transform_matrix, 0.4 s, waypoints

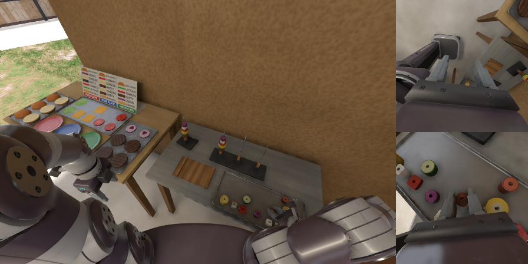R 284 -384 31, 64 28 -72, 42 -91 1, 29. L 244 310 382, 0 0 -100, 100 -9 0, 60. Base. Camera 20 -1 908, 68 1 -73, 1 -100 0
right matrix: 0.647 0.421 0.636 0.284 0.310 -0.907 0.285 -0.384 0.697 0.013 -0.717 0.031; gripper: 0.029
left matrix: 0.092 0.996 -0.003 0.244 0.996 -0.092 -0.001 0.310 -0.001 -0.003 -1.000 0.382; gripper: 0.060
base: 0.000 0.000 0.000

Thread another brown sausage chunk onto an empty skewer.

right matrix: 0.648 0.421 0.635 0.288 0.311 -0.907 0.283 -0.382 0.695 0.014 -0.719 0.055; gripper: 0.024
left matrix: 0.096 0.995 -0.001 0.245 0.995 -0.096 -0.001 0.310 -0.001 -0.001 -1.000 0.382
